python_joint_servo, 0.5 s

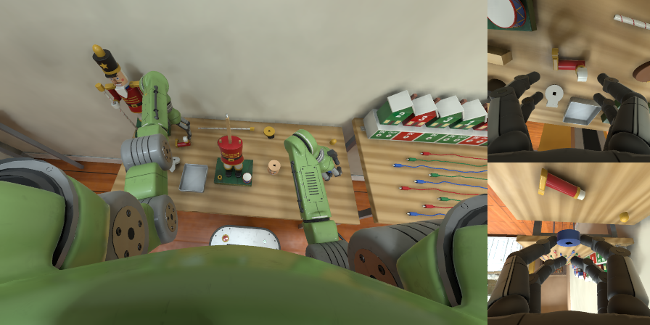R joints -12 -48 80 68 -3 -123 39, 402 -313 162, 10 -70 -71, 99 14 1, 32, tips 18 -23 146, 18 24 146, -18 10 142, -18 -12 143. L joints 18 16 58 14 41 -122 128, 538 346 94, -17 -4 -98, 24 -97 0, 88, tips 18 52 147, 18 -52 147, -18 -51 147, -18 51 147. Torso joints 694. Base. Camera 94 6 798, 43 3 -90, 8 -100 0
right.servo_j([-0.201, -0.841, 1.399, 1.186, -0.049, -2.152, 0.676])
right.gripper.move(0.032)
right.move_thumb(0.018, -0.023, 0.146)
right.move_index(0.018, 0.024, 0.146)
right.move_middle(-0.018, 0.010, 0.142)
right.move_ring(-0.018, -0.012, 0.143)
left.servo_j([0.308, 0.284, 1.012, 0.248, 0.719, -2.125, 2.232])
left.gripper.move(0.088)
left.move_thumb(0.018, 0.052, 0.147)
left.move_index(0.018, -0.052, 0.147)
left.move_middle(-0.018, -0.051, 0.147)
left.move_ring(-0.018, 0.051, 0.147)
torso.move(0.694)
base.move(0.000, 0.000, 0.000)

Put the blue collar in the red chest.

right.servo_j([-0.398, -1.011, 1.451, 1.557, -0.065, -1.959, 0.060])
right.gripper.move(0.017)
right.move_thumb(0.018, -0.014, 0.143)
right.move_index(0.018, 0.011, 0.142)
right.move_middle(-0.018, 0.011, 0.143)
right.move_ring(-0.018, -0.011, 0.143)
left.servo_j([0.308, 0.283, 1.033, 0.224, 0.715, -2.118, 2.228])
left.gripper.move(0.089)
left.move_middle(-0.018, -0.051, 0.146)
left.move_ring(-0.018, 0.052, 0.146)
torso.move(0.691)
